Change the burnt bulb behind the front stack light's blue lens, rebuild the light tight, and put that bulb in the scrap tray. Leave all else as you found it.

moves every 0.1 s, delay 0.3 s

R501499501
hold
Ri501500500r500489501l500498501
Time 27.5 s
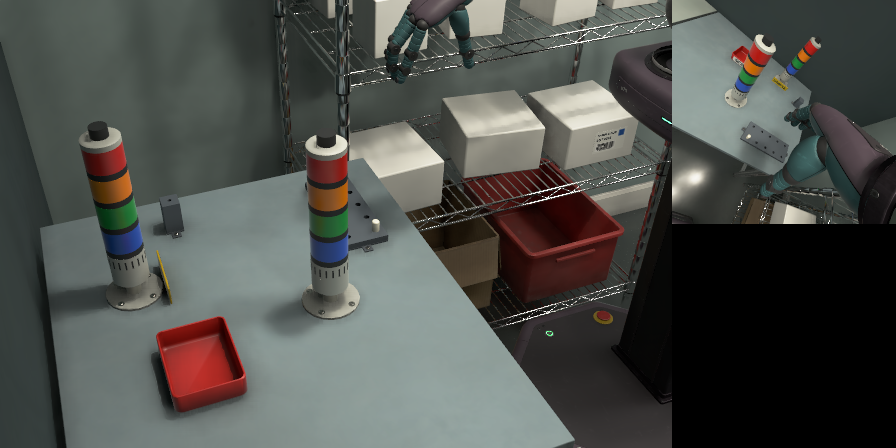C537 R536635527500600500407500464096t515488623i521606624m504606625r487607622l472604602e633537563

Ri502500500m501500500r500458494l502476507
Rm502500500r502436467l506446496
Rm502500500r503448447l507438468
Ri501500500r502475456l504461454
Rl502488462
hold
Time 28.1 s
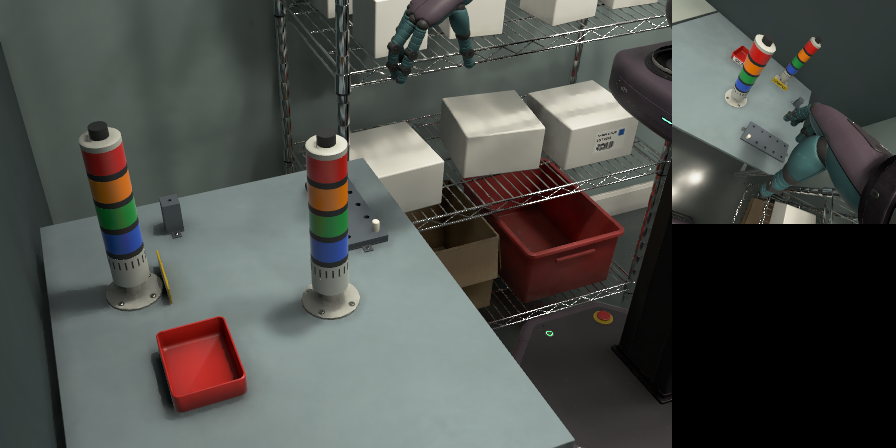C537 R536635527500600500407500464096t515488623i523605624m505606625r488564615l474579609e633537563

Rt500501500i500499500m500499500r500501495l501500494
R501497501t500512501i500485501m500488500
R501492503i500485501l500500499
R501481506t500515501i500487500m500488500
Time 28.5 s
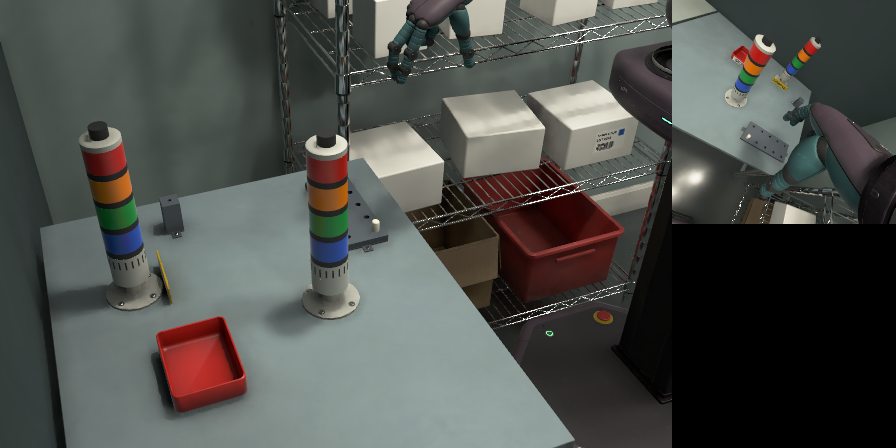C537 R536635527500600500407500464096t515488623i524605624m506606625r490539571l478539563e633537563

R501468510t500513500i500489500m500488500
R502462515t500514500i500488500m500488500
R503462520t500513500i500489500m500488500
R503471521t500505500i500495500m500490500
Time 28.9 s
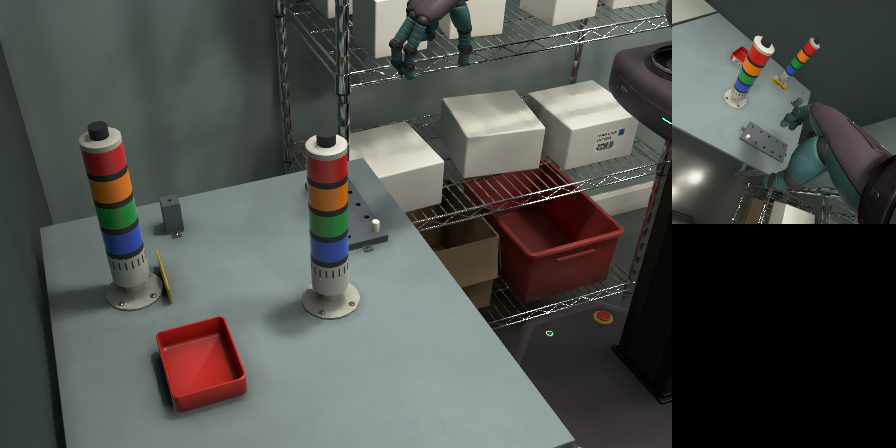C537 R536632527500600500407500464077t515500624i524590625m506594625r490540567l479539560e634537563

R502482520t500503500i500497500m500495500
R502492515500503500500t500498500i500499500m500499500
R501497509500508500500t501512498i500493499m500495498r500500498l500500499
R501499504500517500500t500501500i500499500m500499500r500500499l501500500
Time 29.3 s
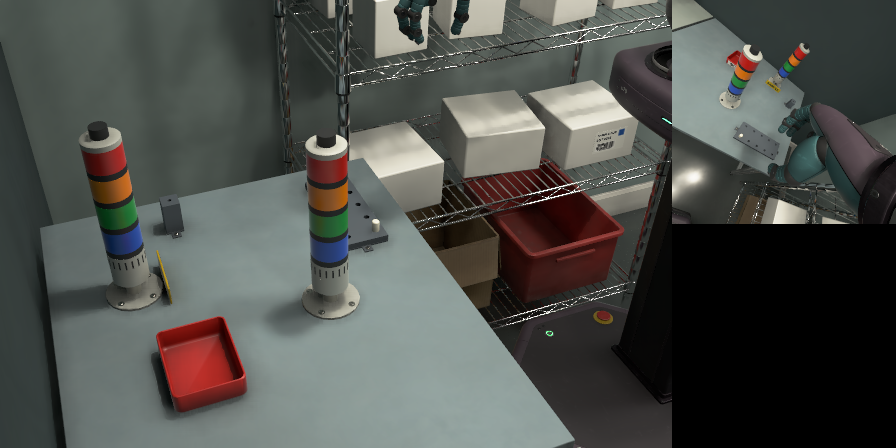C537 R537621533500600500407500464049t515515624i524578625m506580625r490540567l479539560e642536559

R501500502500526500500t501514498i499493499m500492498r500500498l500500499
R501500501500533500500t499496501i500503501m500501501r500500501l500500501
R501499500500537500500
R500499500500538500500r500500501
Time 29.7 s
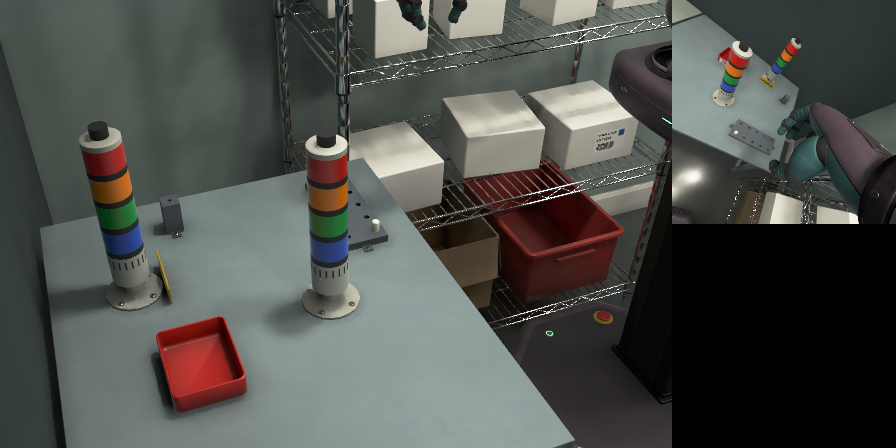C537 R537619536500600500404500472038t516521624i524573625m506575624r490540565l479539559e645536557

R500498501500539501500t500497500
R499499501500544501500
R499498501501550501500
R499498501501557501500
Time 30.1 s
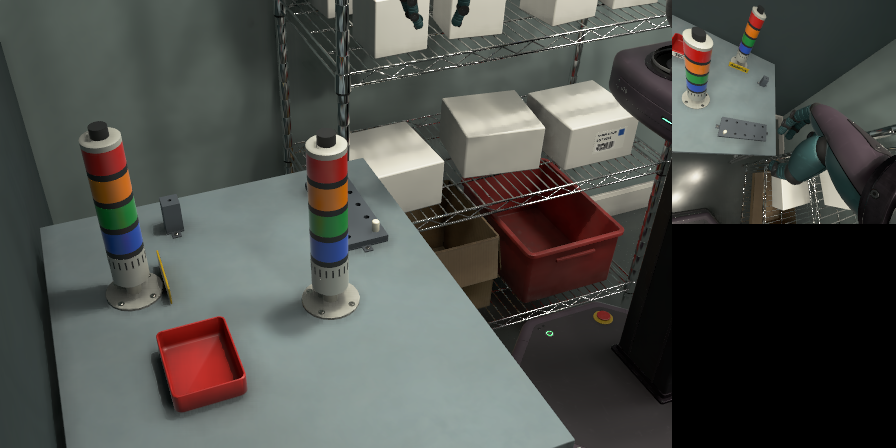C537 R538619536501600500401501511043t515518624i523576626m506576625r490540566l478539560e645536557

R499499502501562501500e435512512
R499499502501566501500
R500500501501568500500
R501500501501568499500
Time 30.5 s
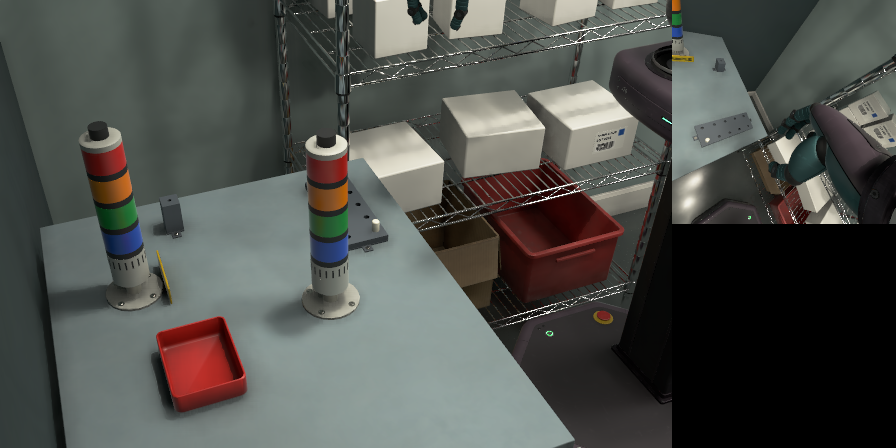C537 R537619536501600499421501561044t515517624i523576626m506576625r490540566l478539560e635537561

R502501500501568499500e440527488
R502501501500568499500e450525483
R502501501500568498500e463521474
R502500501500560498500e475515470
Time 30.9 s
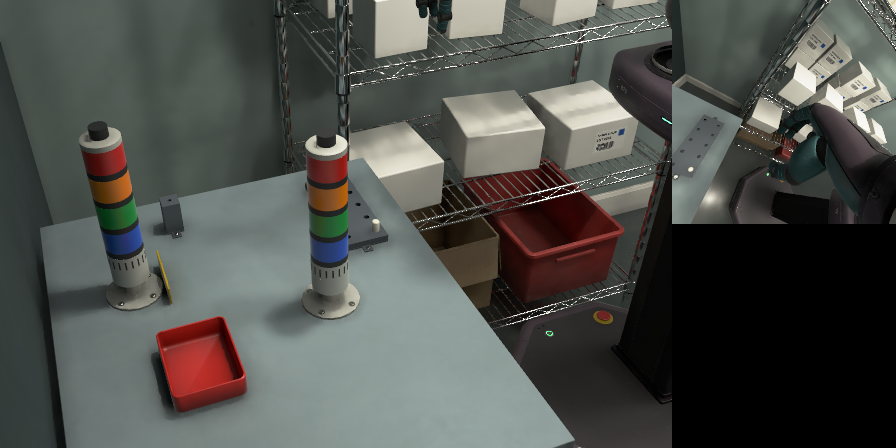C537 R537618536499600499485501599044t515517624i523576626m506576625r490540566l478539560e613543561

R502499499500544499500e485510474
R501499500500530500500e492506479
R501500501500522500500e498504476
R501500501499519500500e501504468
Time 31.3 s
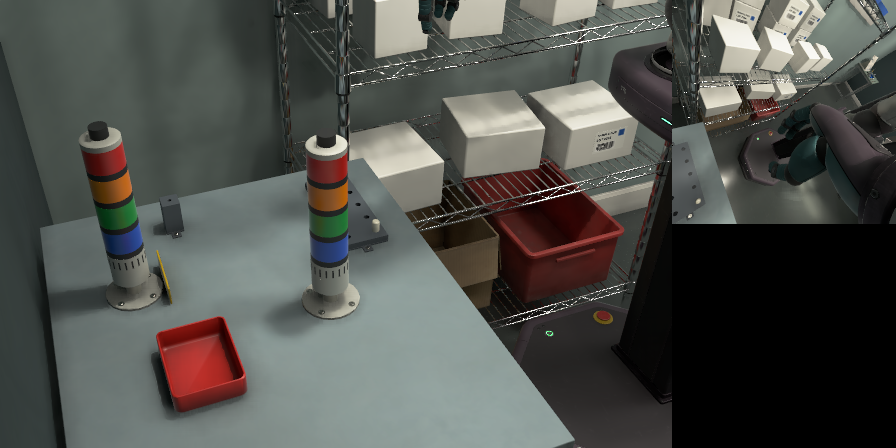C537 R537619537500600500557500582044t515517624i523576626m506576625r490540566l478539560e599550553

R501499500499513500500
hold
hold
hold
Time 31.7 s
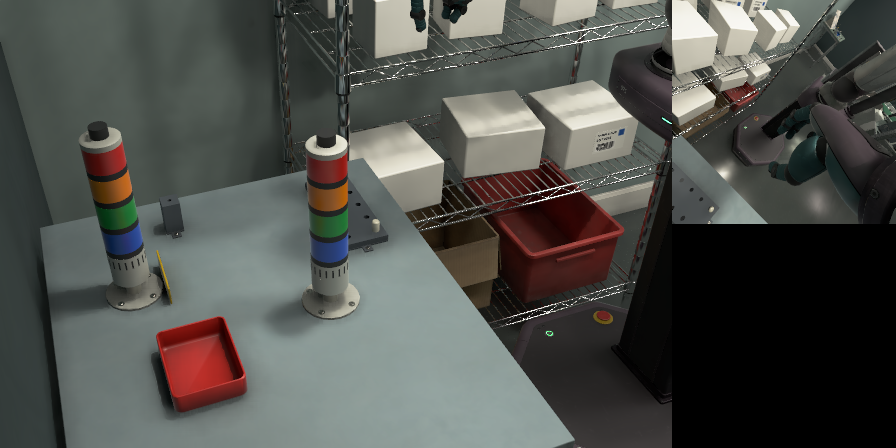C537 R537619537500600501580500560044t515517624i523576626m506576625r490540566l478539560e598551545

hold
hold
hold
hold
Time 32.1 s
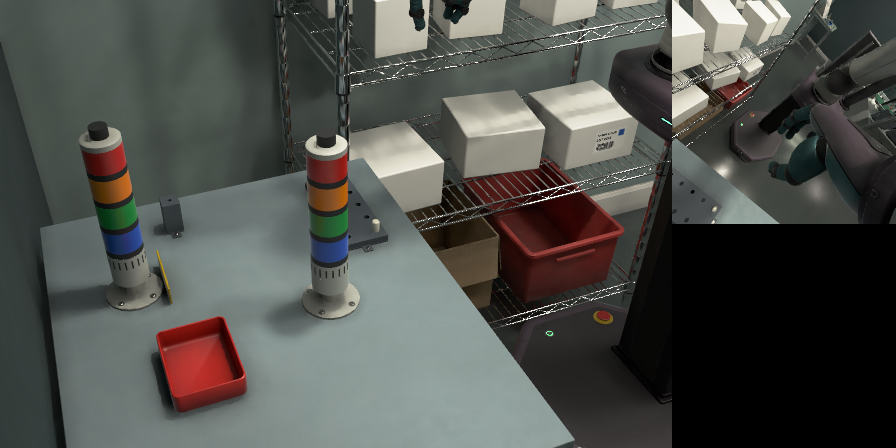C537 R537619536500600500584500555044t515517624i523576626m506576625r490540566l478539560e599552542

R502499502
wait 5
R501500501e499499496
Re499497496
Re498494496
Re497492498
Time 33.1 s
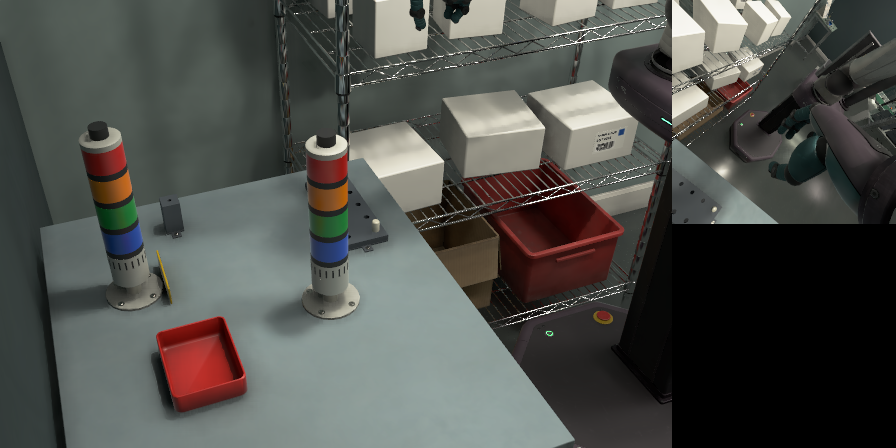C537 R537618537500600500584500555044t515517624i523576626m506576625r490540566l478539560e599551542

Re497490499
Re496488499
Re495486499
Re494484498
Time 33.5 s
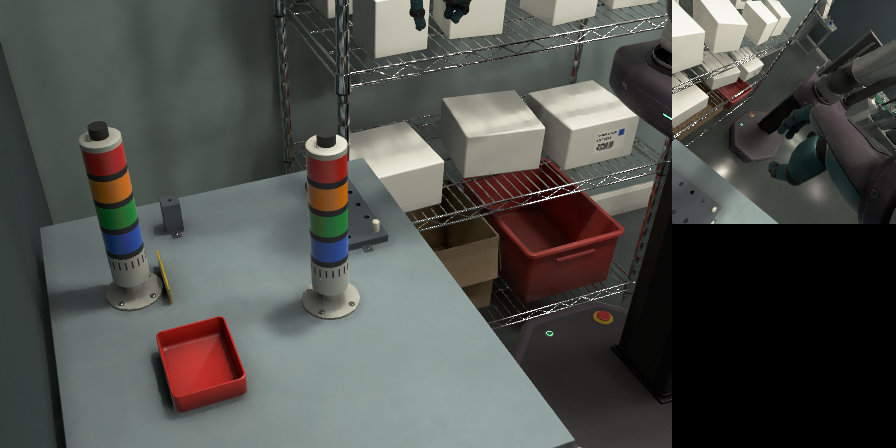C537 R537619537500600500584500555044t515517624i523576626m506576625r490540566l478539560e599550541

R501501501e494482498
Re493481498
Re493480498
Re492480498
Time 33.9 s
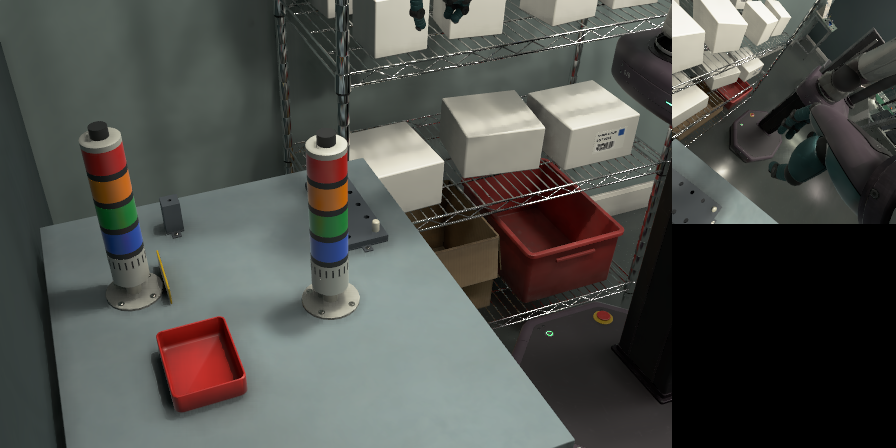C537 R537619537500600500584500555044t515517624i523576626m506576625r490540566l478539560e598545541

Re492480497
Re492480497
Re491480497
Re491480497
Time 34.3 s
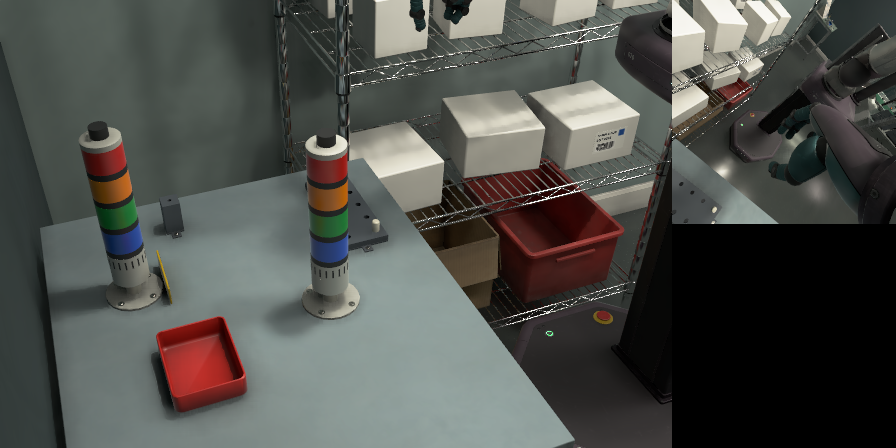C537 R537619537500600500584500555044t515517624i523576626m506576625r490540566l478539560e596538540

Re490481497
Re490481497
Re490482497
R501499501e490482497
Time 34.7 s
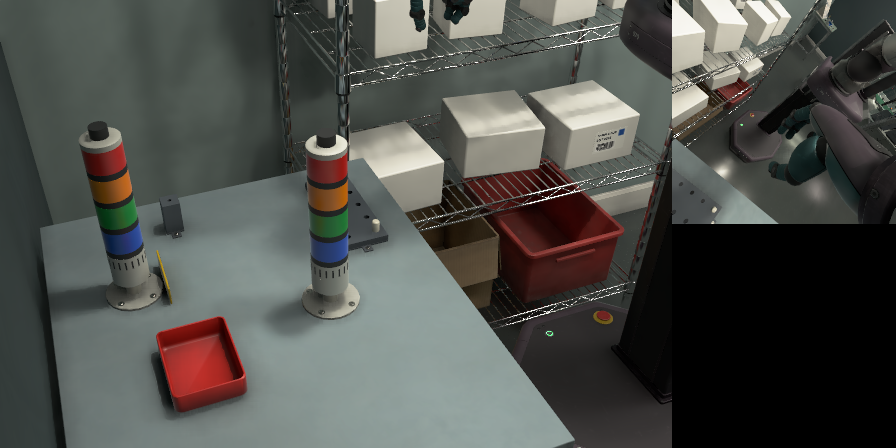C537 R537619537500600500583500555044t515517624i523576626m506576625r490540566l478539560e593531539

Re490483497
Re490483497
Re489484497
Re489484497
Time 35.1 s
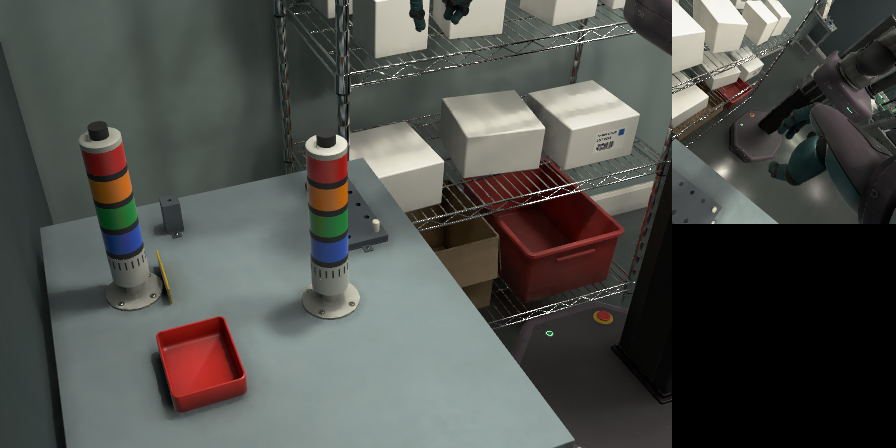C537 R537619537500600500584500555044t515517624i523576626m506576625r490540566l478539560e590525538

R501499501e490486497
Re492488498
Re493491498
Re495493499
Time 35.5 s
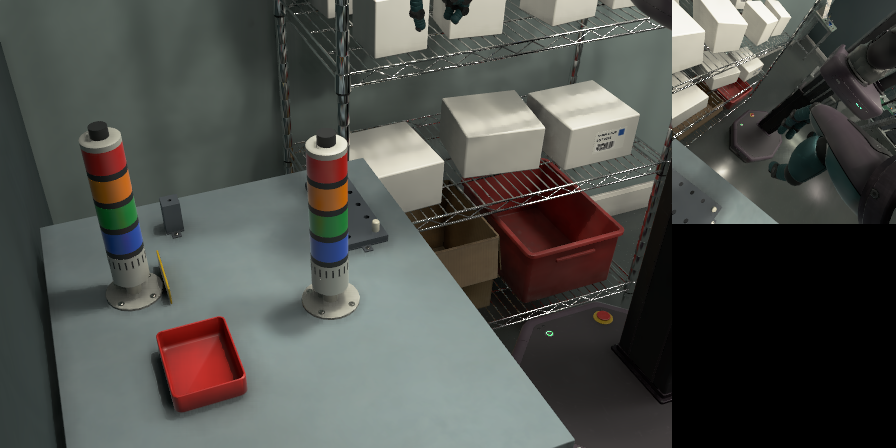C537 R537619537500600500584500555044t515517624i523576626m506576625r490540566l478539560e587519537

R501498501e496494499
Re496496499
hold
R501499501
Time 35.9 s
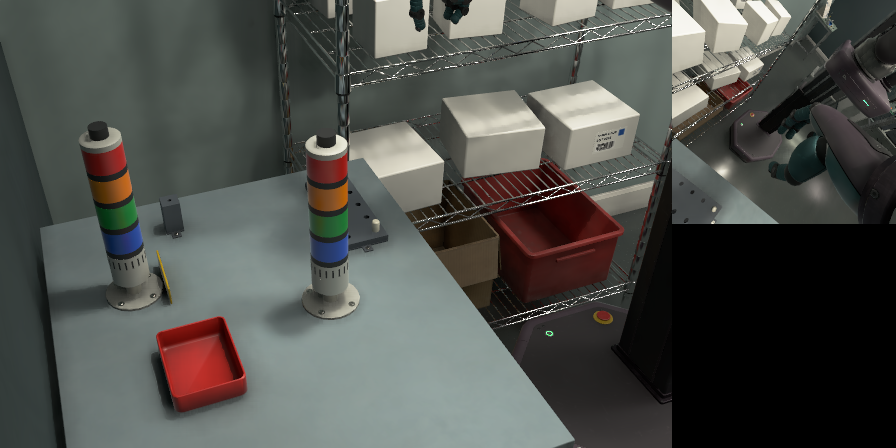C537 R537619537500600500584500555044t515517624i523576626m506576625r490540566l478539560e585516536

hold
hold
B501501500
B507504500
B516511501
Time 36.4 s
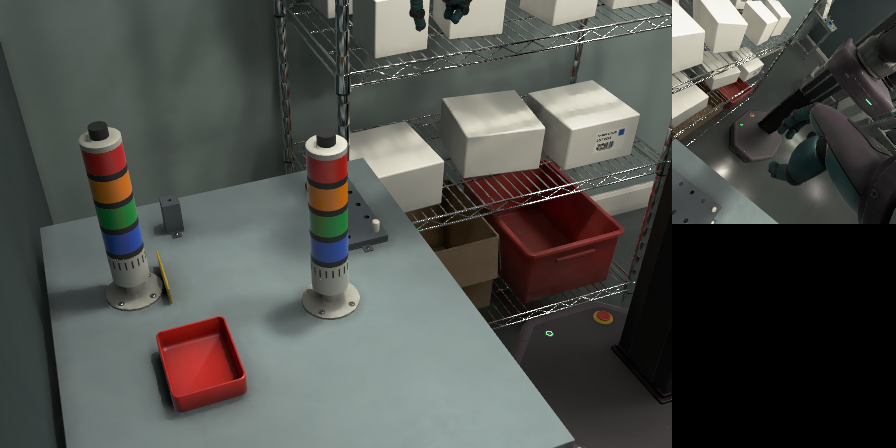C537 R537619537500600500584500555044t515517624i523576626m506576625r490540566l478539560e584514536

B527518501
B536524501
B544528502
B549532503
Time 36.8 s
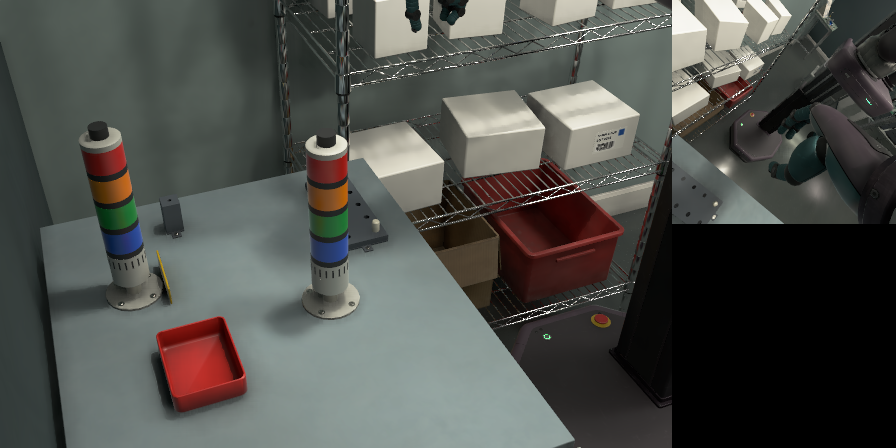C537 R534618533500600499583500555044t515517624i523576626m506576625r490540566l478539560e582514533

B552535502
B554536502
B553535502
B550533502
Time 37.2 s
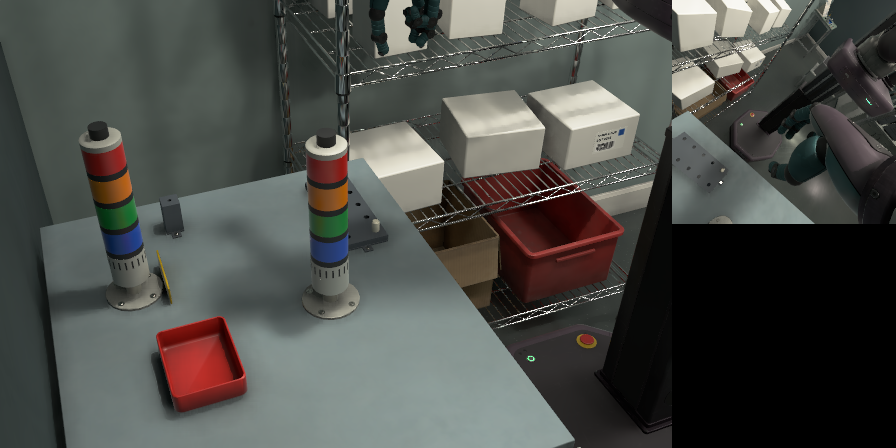C537 R520619512500600500583500556044t515517624i523576626m506576625r490540566l478539560e569515515

B546530502
B540526502
B531521502
B521514501
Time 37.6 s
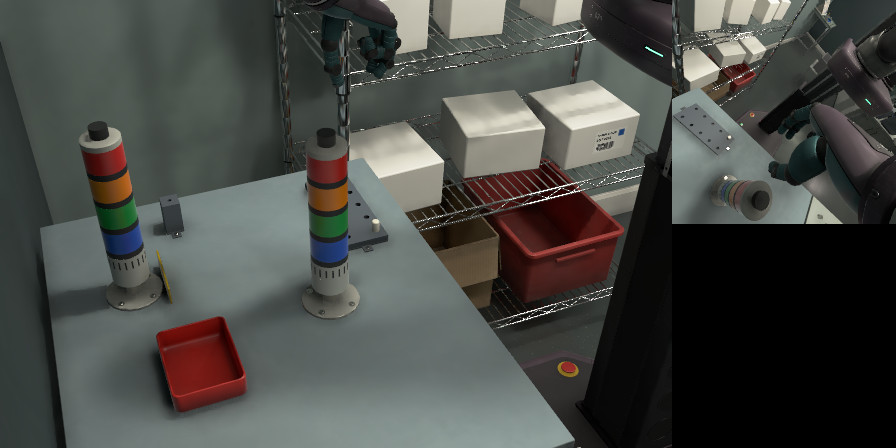C537 R505619489500600500583500556044t515517624i523576626m506576625r490540566l478539560e554514492

B511507500
hold
hold
hold
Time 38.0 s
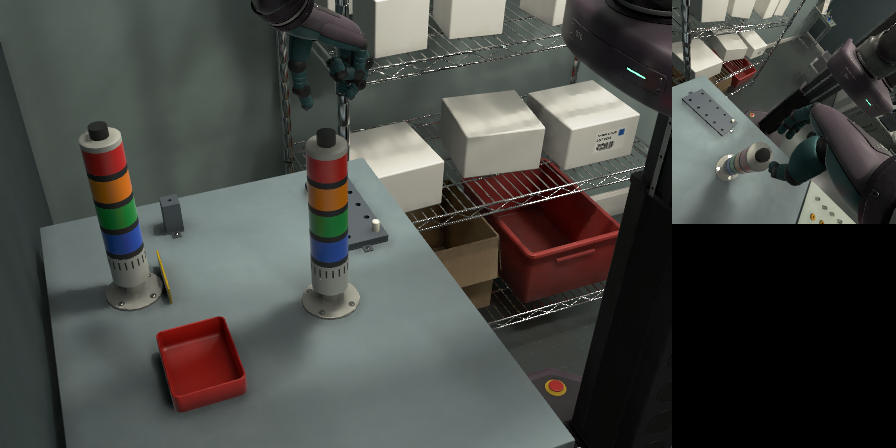C537 R497619476500600500583500557044t515517624i523576626m506576625r490540566l478539560e544514478

hold
hold
hold
hold
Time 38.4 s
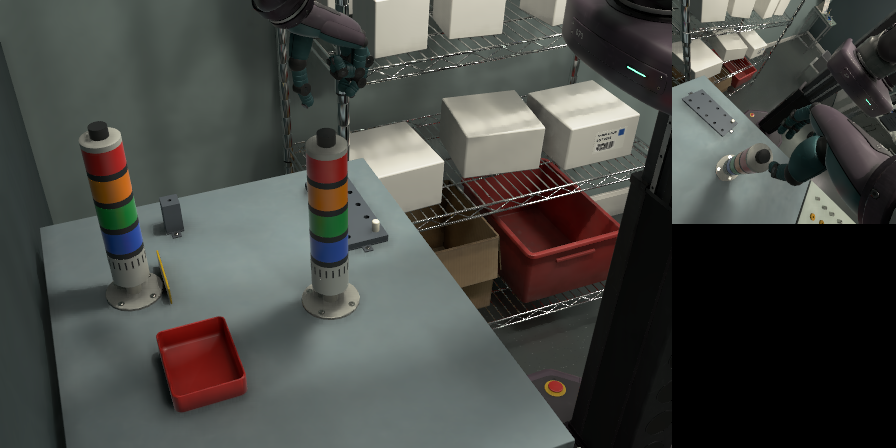C537 R497618477500600500583500556044t515517624i523576626m506576625r490540566l478539560e544514477

hold
R501501501500502500500
R501503501500504500500
R501507501500509500500e495507496
R501510501500514500500e494510491
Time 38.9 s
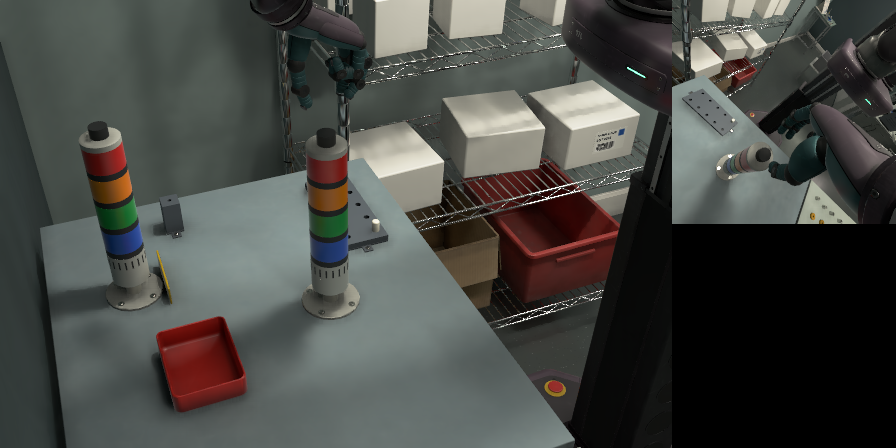C537 R497619477500600500583500556044t515517624i523576626m506576625r490540566l478539560e543514477

R501514500500518500500e492513488
R501516500500521500500e491515488
R500516500500521500500e491515490
R500516501500519500500e493516488
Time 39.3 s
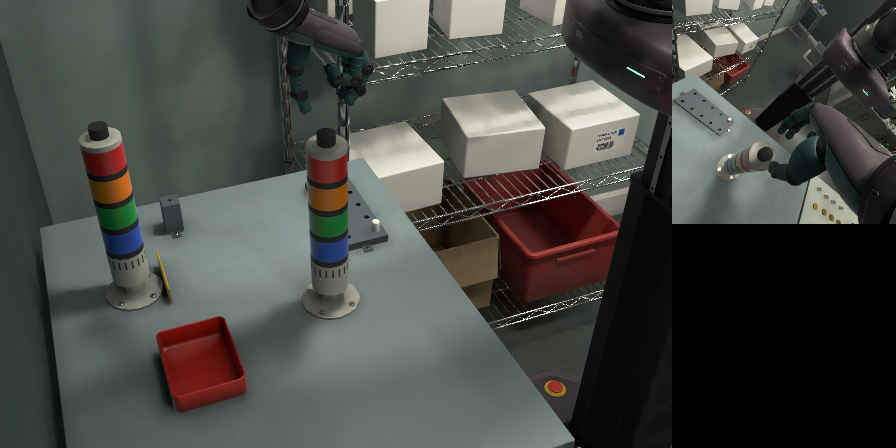C537 R497621477500600500588500547044t515517624i523576626m506576625r490540566l478539560e542516476

R500515501500515500500e494515487
R501516501500510501500e495514487
R501516501500506501500e495513488
R501517501e495514489
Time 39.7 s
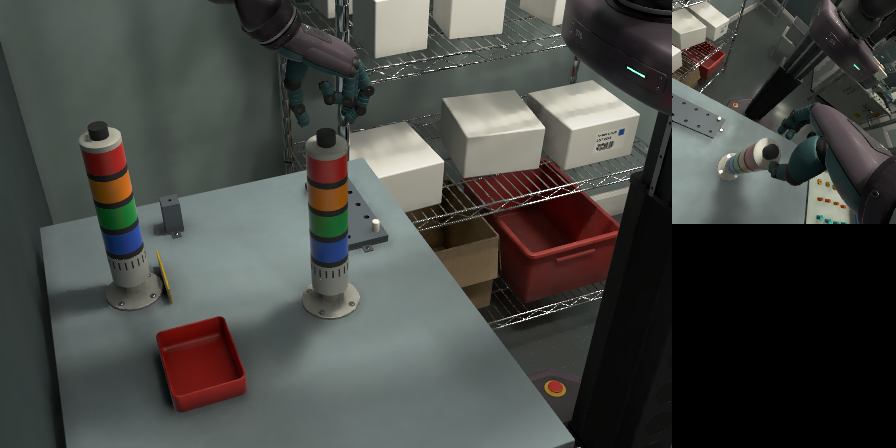C537 R497627477500600500597499525044t515517624i523576626m506576625r490540566l478539560e540521472

R501516501e496513489
R501514501e496512490
Re497508493
R501504501499500500500
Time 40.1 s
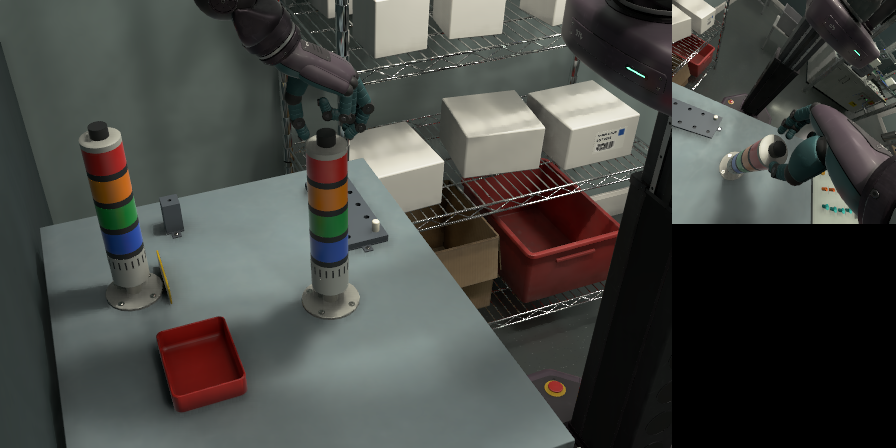C537 R497632477500600501598500518044t515517624i523576626m506576625r490540566l478539560e538525468

R501502501i500500499
hold
Rt500501500m501500500
hold
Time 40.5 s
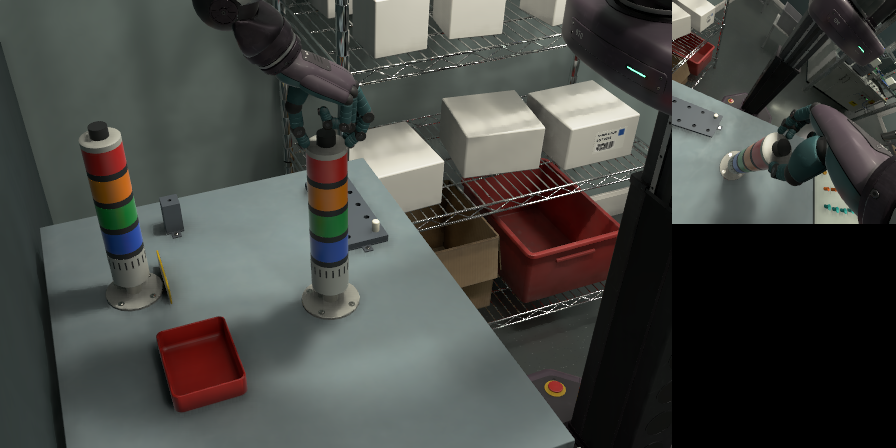C537 R497635477500600500598500518044t515517624i524576626m506576625r490540566l478539560e538528466

R501499501
R501494501e503500496
R501492501e504499494
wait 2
Rm499500500
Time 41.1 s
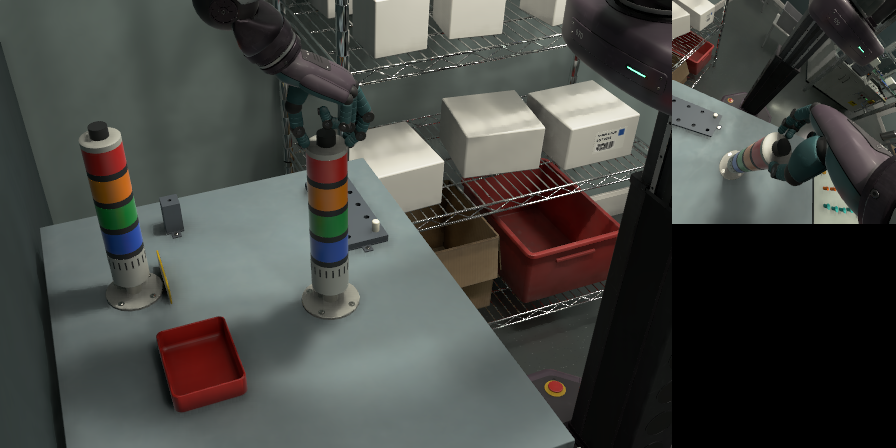C537 R496635477500600500598500518044t515517624i524577625m507577625r490540566l478539560e538528466

hold
hold
Rt500511500i500489500m500488500
hold
Rt500511500i500489500m500488500
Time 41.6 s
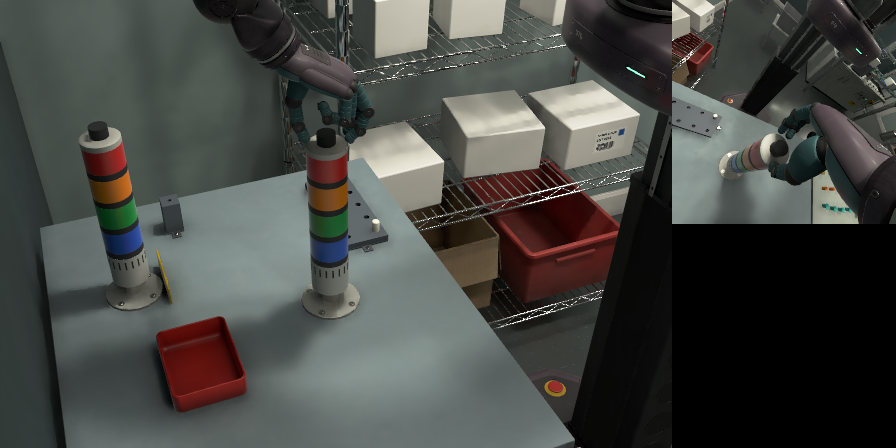C537 R497633477500600500598500518044t515518624i524577625m506576625r490540566l478539560e539527464

Rt500508500i500496500
Rt500498500i500496500m500495500
Ri500496501m500499500
Ri500496500
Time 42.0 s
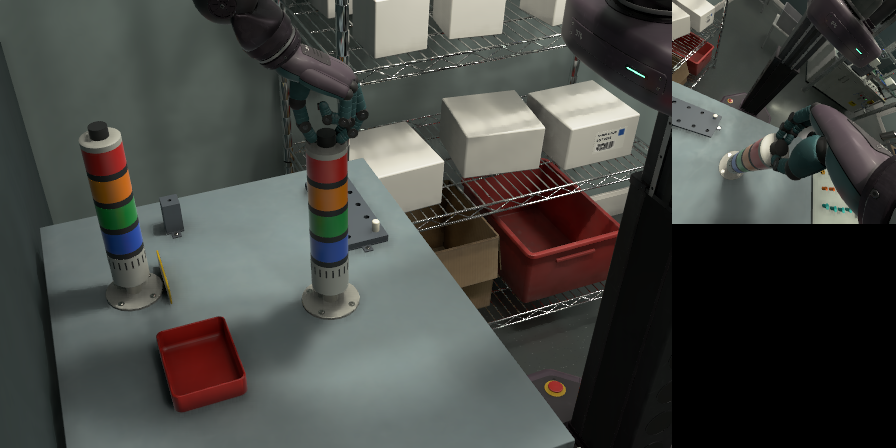C537 R496633477500600500598500518022t515527625i524565625m506564625r490540566l478539560e539527464

Rt502522494i499493497m500491496r500500498l501500498
Rt504539484i497485493m499483491r500500497l501500497
Rt504538484i497484493m499483491
Rm499482491r500500497l501500497
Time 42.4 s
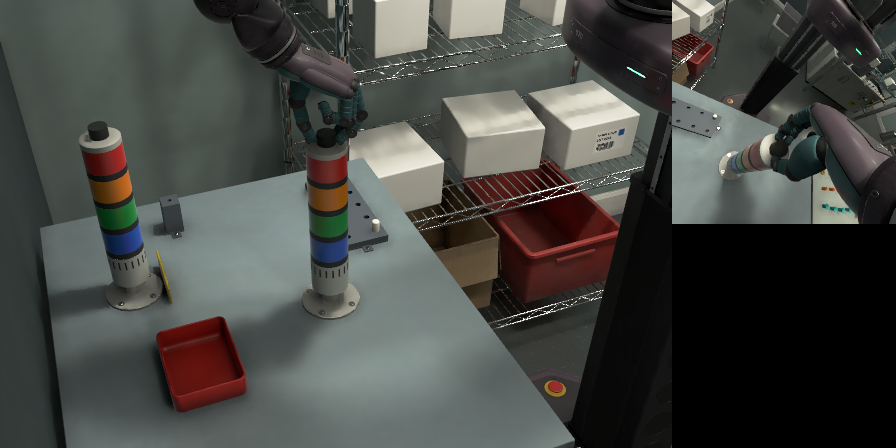C537 R497633477500600500598500518022t515525624i524562626m506563626r490540566l478539560e539527464

Rt505537483i498482493m500481491r500500497
Rt504534485i498484494m500483492l501501498
Rr500500497l500500498
hold
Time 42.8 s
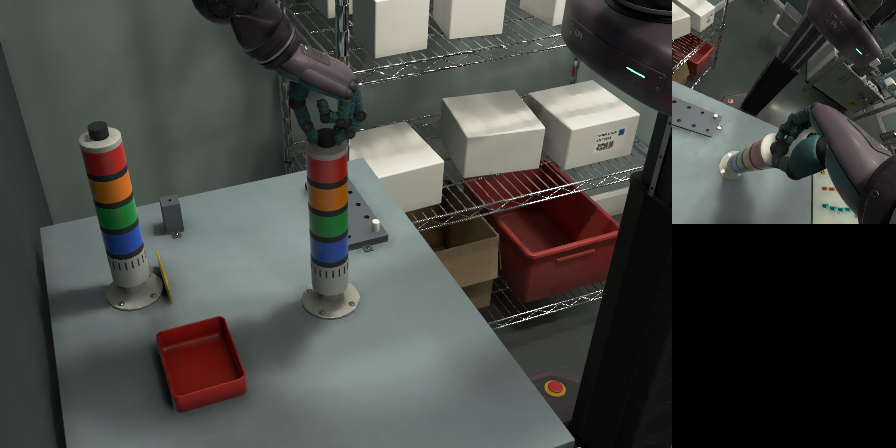C537 R496633477500600500598500518017t515530624i523562625m506562625r490540563l479539556e539527464

R501499502500499500500t504536484i497484494m498482491r500501497l500500498e501503495
R501499502500496500500e502504491
R501499501500492500500t504533485i497485494m499483491r500501498l500501498e504504488
R502499501500488500500t503532487m499484492r500501498
R502499502500483500500t503531487i497486495
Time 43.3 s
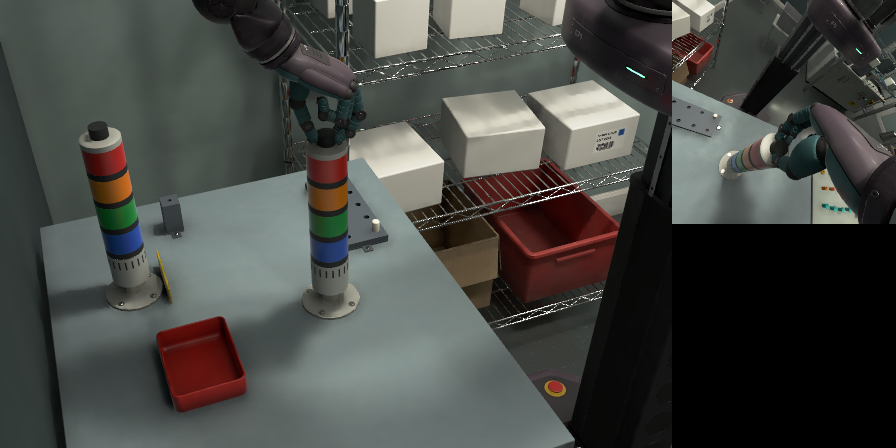C537 R496633476500600500598500518017t515530624i524562625m507562625r490540559l479539554e539527464

R501499502500477500500t502531488r500501499l500501499
R501499502500471500500m499485493r499501499
R501499501501464500500
R501499501501457500500t501523492i498490497m500489495r500501499l500501499
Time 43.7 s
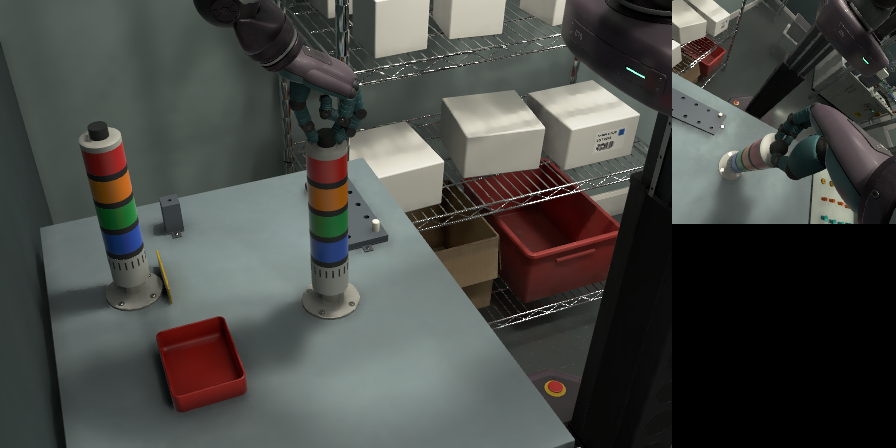C537 R496633476500600500595500530017t516530624i524562625m506561625r490541557l478540552e540528461

R501499501500449500500t500521493i498491497m500490495r500501499
R501499502500441500500t501523492i498490497m500489495
R501499502500435500500t500522492
R501499502501431500500t501528490i498487496m500487494
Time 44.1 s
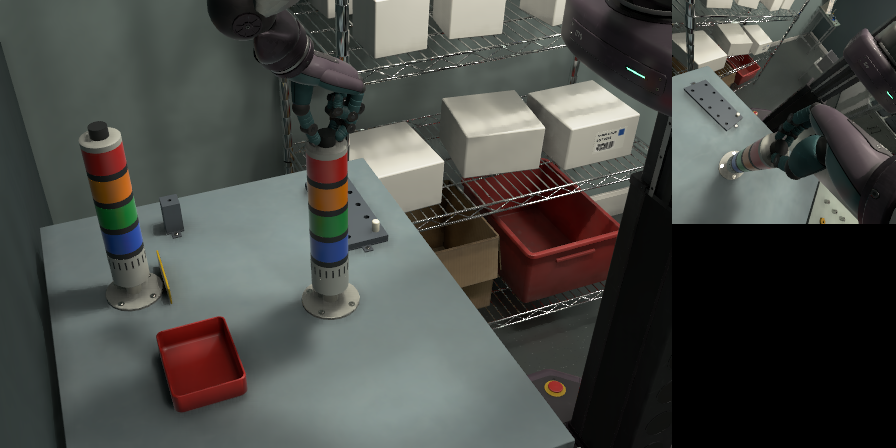C537 R496633476500600500577500563017t516530624i524562625m505561625r490542556l478541551e545525456

R501499501501430500500t502533486i498485494m500484492
R501499501500429500500t502536484i497484493m500483491e533473501
R500499502500430500500i497484494m499483492
R500499501500430501500t503535485i497485495
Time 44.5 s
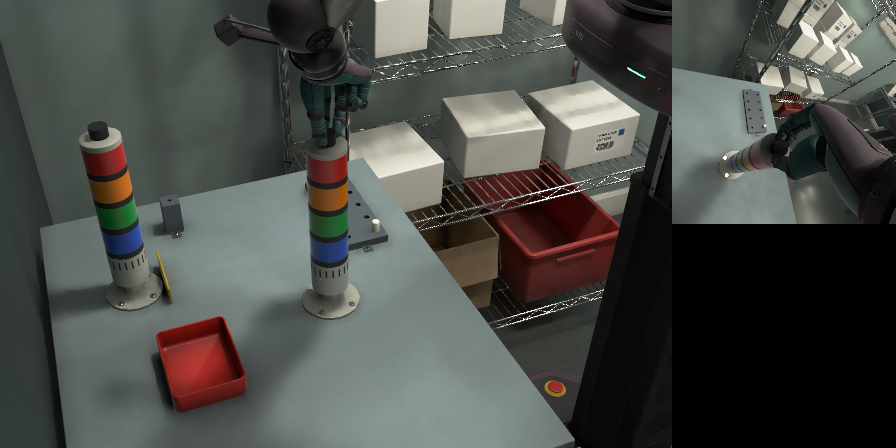C537 R496633477500600500517500599017t516529624i524562625m506561625r490543555l478542550e556518451

R500499501500432501500i498486495m498484492
R502500501500434500500t504534486i498487495
R503500501500436499500t503531488i498489496m500487494e512525464
R503499501500435499500t502528489i498491496m500488494
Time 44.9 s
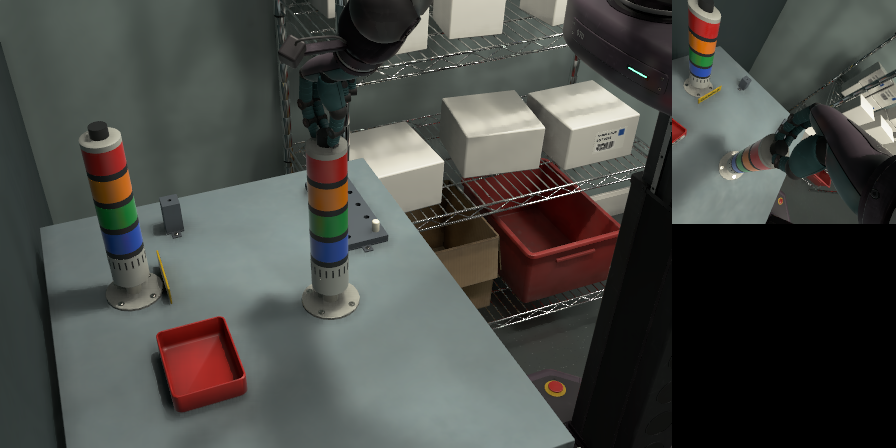C537 R496633477500600500449500586017t515529624i524561625m506561625r490543555l478542550e566510452

R501499501500433500500t501526490i497489496
R501499501499431501500
R501499501499430501500t502528489i497487495m500485493e452519519
R501499501498430501500t502530487i498485494m500484492
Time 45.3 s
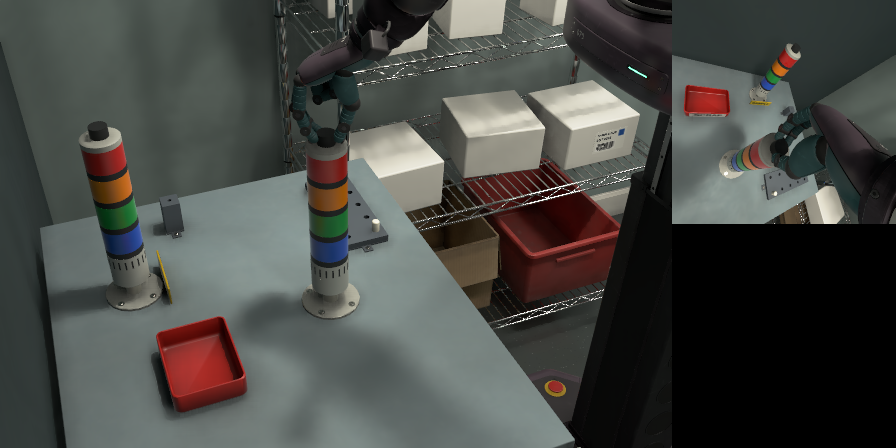C537 R496633477501600500401501517017t516530624i525563625m506562625r490543555l478542550e571515443

R501499501498430500500t503531487
R501499501499430500500i498485495m499483492e457522526
R502499501499430500500t503533486i497486495
R502499501499430499500
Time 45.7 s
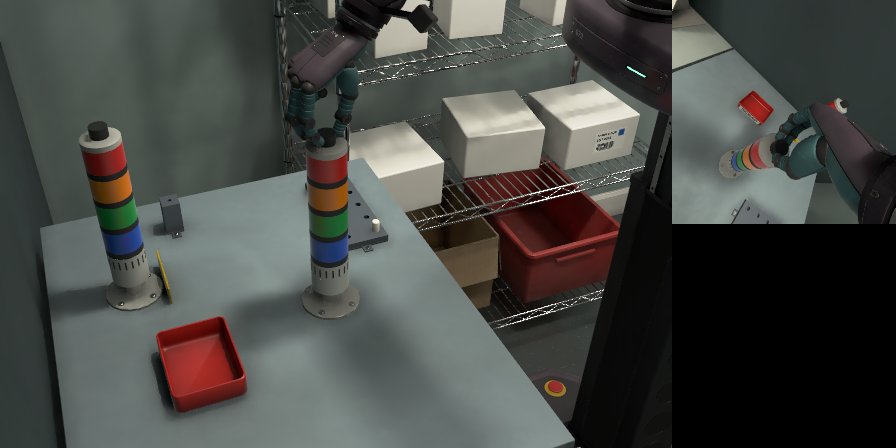C537 R496633477500600501419501441017t515530624i524562625m506562625r490543555l478542550e557521446

R501499501499430499500
R501499501499430499500
R501499501500431499500e485527499
R501499501500431499500
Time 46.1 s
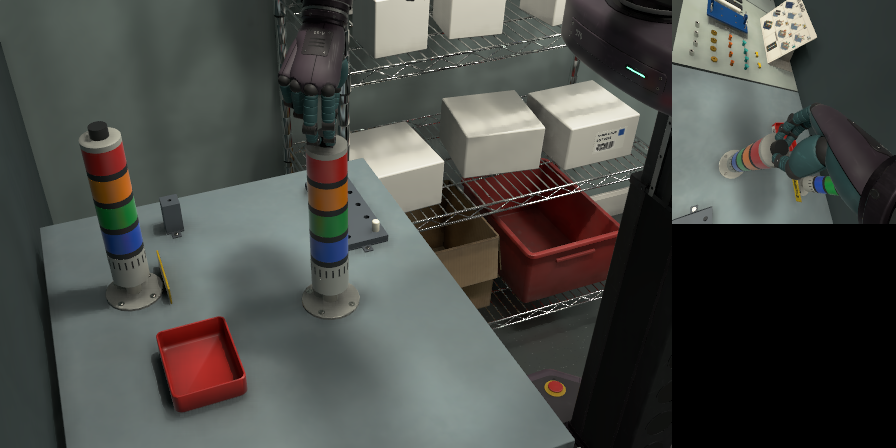C537 R496633477499600501487501401017t515530624i524562625m505562625r490543555l478542550e545528454

R502499501500431500500
R502499501500430500500
R502499501500430500500
R501499501500430499500e517514469
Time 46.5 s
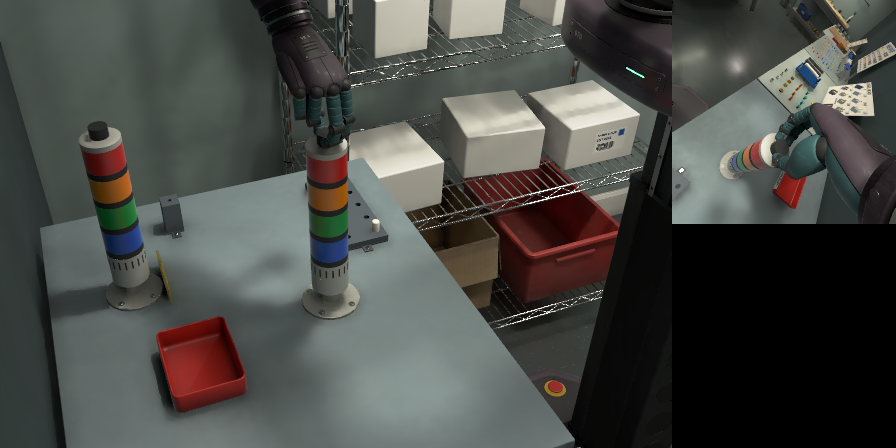C537 R496633477500600500563501422017t515530624i523562625m505562625r490543555l478542550e539536454

R501499501501430499500t503532486m501484492
R502499500501430500500e532506461
R502499501501430500500e543511453
R501499501500430500500e553520447
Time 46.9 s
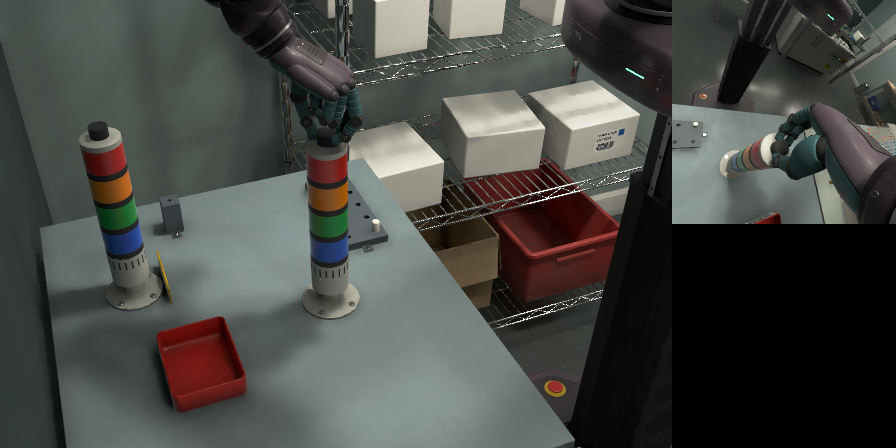C537 R496633477499600500600501492017t515530624i523562625m505561625r490543555l478542550e542541448

R501499501501430500500t503532487i498487496m498485493e561526446
R501499501501430500500e565523452
R501499501501430501500e565513462
R501499502500430501500t502530488i497487495e559500474
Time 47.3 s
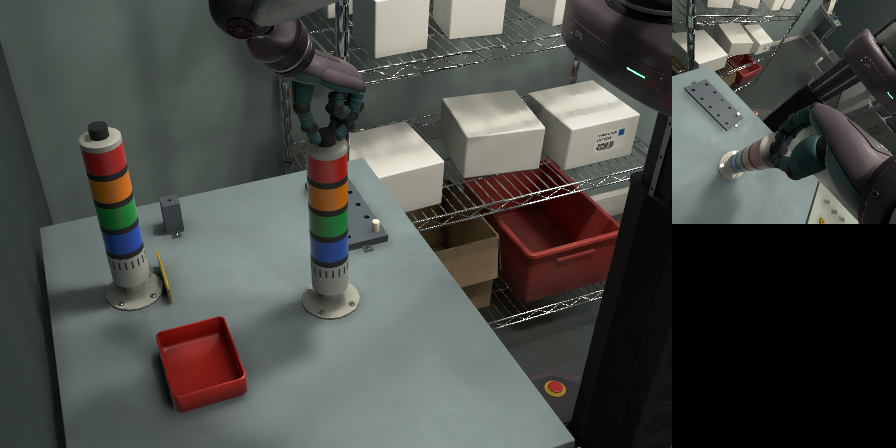C537 R497633476500600499581501559017t515529624i524562625m507562625r490543555l478542550e555544433

R501499502500429501500
R501499502500429501500t501528489
R501499502500432501500
R502500502500438502500t501530488i498486495
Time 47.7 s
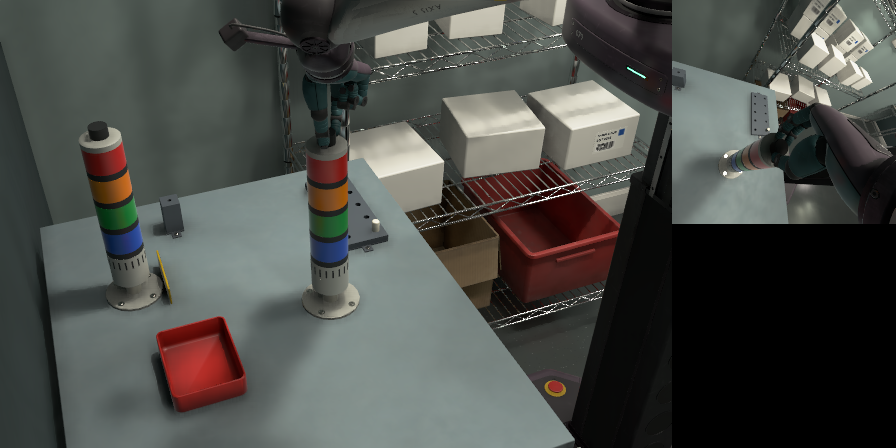C537 R497633476501600499504501600017t516530624i524563625m506562625r490543555l478542550e575548420

R502500502500444502500
R502500502500450502500t501531487m500484493
R502499502500456502500
R502499501499462502500
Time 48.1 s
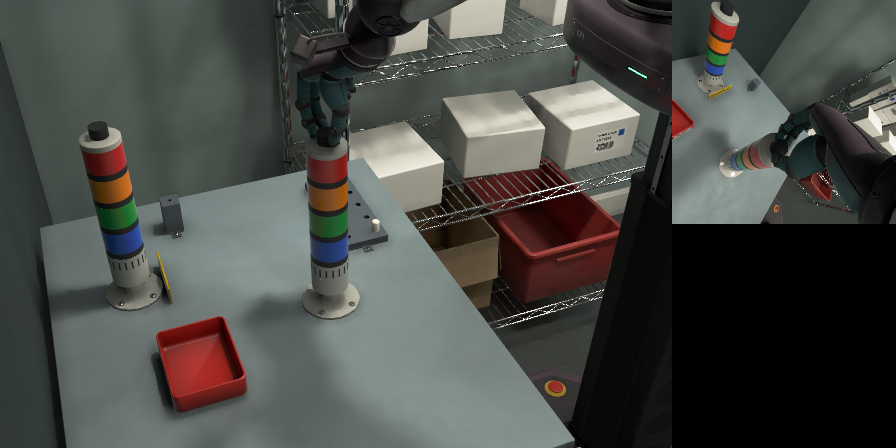C537 R496633477502600500432502573017t516530624i524563625m506562625r490543555l478542550e580529427

R502498500499475502500
hold
hold
R501499500499499500500t500526490i497489496m499486493
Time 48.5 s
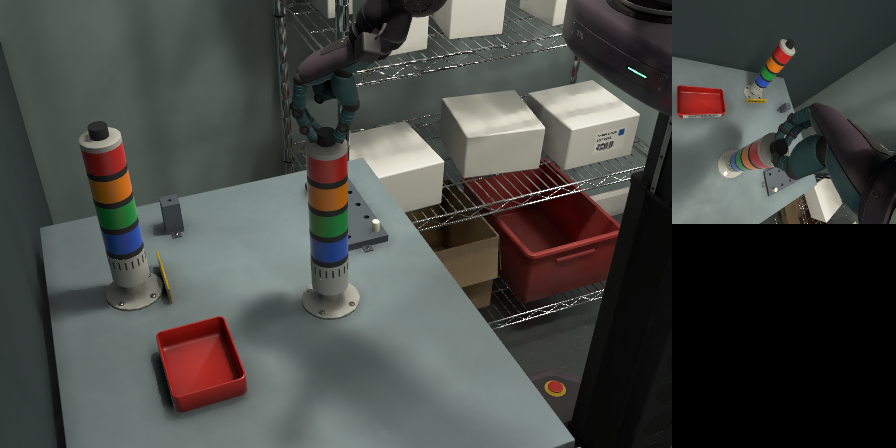C537 R496633477501600501404501528017t516530624i525562625m507562625r490543555l478542550e567506456

R501499501t500522492i497491497m499487494
Rt501524491i497489497m499486494
Rt501521493i498491497m499488495
Rt501522492i499490497
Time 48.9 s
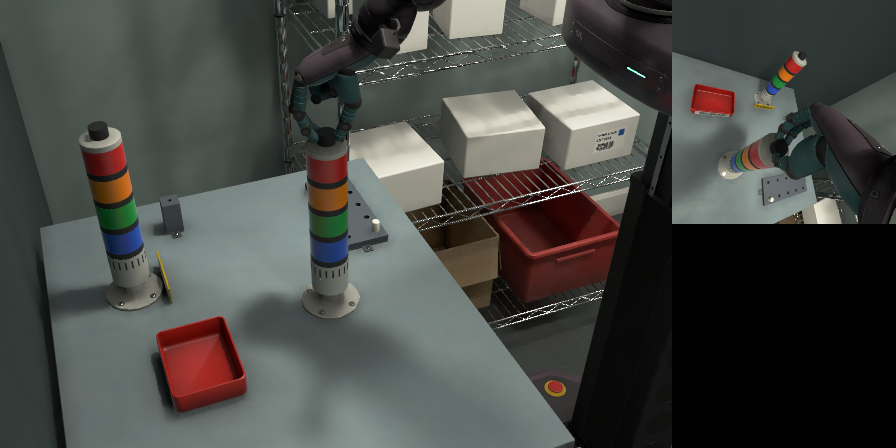C537 R496633477500600501401500517017t515530624i524563625m507562625r490543555l478542550e564503464

Rm500487494
Rt501516495i499493498m500491496
R501499501499501500500t500504499i499498499m500497499
R501499501499502500500t500499500i499502500m500501500
R501499501500503500500t500497500i499504500m500503500
